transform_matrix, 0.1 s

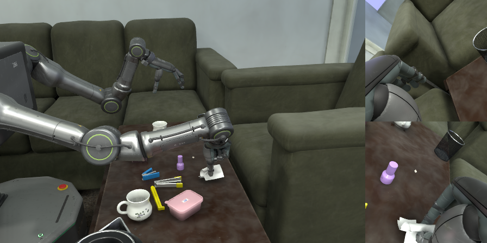R 816 -214 516, 0 0 -100, 18 98 0, 0, tips 19 46 147, 20 64 148, 8 54 75, -12 51 67, -26 50 61. L 708 332 667, 8 17 -98, -99 -13 -10, 114, tips 18 13 147, 25 -124 148, 5 -125 149, -15 -125 145, -33 -123 122. Camera 639 -1121 1064, 9 93 -37, 99 -10 -3
right matrix: -0.984 0.178 0.000 0.816 0.178 0.984 0.000 -0.214 0.000 0.000 -1.000 0.516; gripper: 0.000; thumb: 0.019 0.046 0.147; index: 0.020 0.064 0.148; middle: 0.008 0.054 0.075; ring: -0.012 0.051 0.067; little: -0.026 0.050 0.061
left matrix: 0.144 -0.986 0.083 0.708 -0.978 -0.129 0.166 0.332 -0.153 -0.105 -0.983 0.667; gripper: 0.114; thumb: 0.018 0.013 0.147; index: 0.025 -0.124 0.148; middle: 0.005 -0.125 0.149; ring: -0.015 -0.125 0.145; little: -0.033 -0.123 0.122

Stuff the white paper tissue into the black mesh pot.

right matrix: -0.984 0.177 -0.001 0.817 0.177 0.984 0.000 -0.203 0.001 0.000 -1.000 0.562; gripper: 0.001; thumb: 0.019 0.056 0.144; index: 0.021 0.056 0.145
